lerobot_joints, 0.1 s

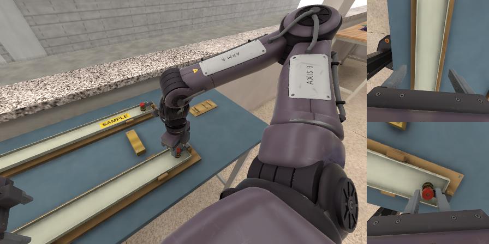R joints -43 125 40 129 -68 14 137, 377 -251 52, 0 0 -100, 31 -95 0, 33. L joints 129 41 -120 117 -75 24 64, 430 175 113, 0 0 -100, 99 -12 0, 92. Torso joints 770. Base. Camera 117 -54 525, 53 -47 -70, -66 -75 0
{"right_j1.pos": -42.6, "right_j2.pos": 125.1, "right_j3.pos": 39.9, "right_j4.pos": 129.0, "right_j5.pos": -67.5, "right_j6.pos": 14.1, "right_j7.pos": 137.2, "right_grip.pos": 30, "left_j1.pos": 129.0, "left_j2.pos": 41.2, "left_j3.pos": -120.1, "left_j4.pos": 116.6, "left_j5.pos": -74.7, "left_j6.pos": 24.0, "left_j7.pos": 63.8, "left_grip.pos": 84, "t1.pos": 769.6, "forward.pos": 0.0, "left.pos": 0.0, "turn_left.pos": 0.0}

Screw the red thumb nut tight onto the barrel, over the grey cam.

{"right_j1.pos": -42.0, "right_j2.pos": 125.4, "right_j3.pos": 39.1, "right_j4.pos": 129.0, "right_j5.pos": -67.1, "right_j6.pos": 14.3, "right_j7.pos": 109.8, "right_grip.pos": 30, "left_j1.pos": 128.9, "left_j2.pos": 41.2, "left_j3.pos": -120.2, "left_j4.pos": 116.6, "left_j5.pos": -74.7, "left_j6.pos": 23.9, "left_j7.pos": 63.8, "left_grip.pos": 84, "t1.pos": 769.7, "forward.pos": 0.0, "left.pos": 0.0, "turn_left.pos": 0.0}
